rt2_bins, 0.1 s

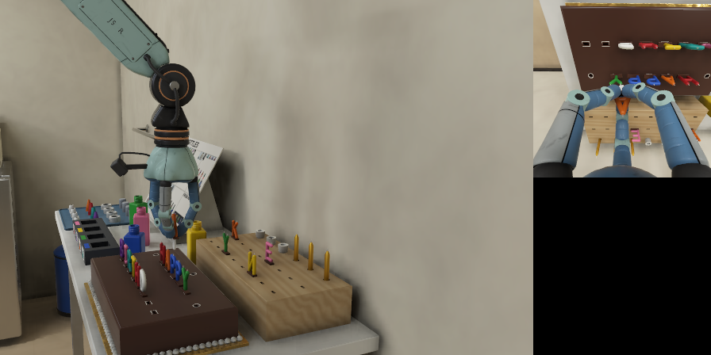R 398 -60 183, -2 1 -100, 49 87 0, 6, tips 0 -11 146, 9 4 145, -11 7 147. Base. Camera 175 -924 433, 42 89 -17, 91 -42 2

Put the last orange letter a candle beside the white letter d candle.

0 117 121 120 128 129 128 255 128 128 128 128 128 128 128 128 128 128 128 128
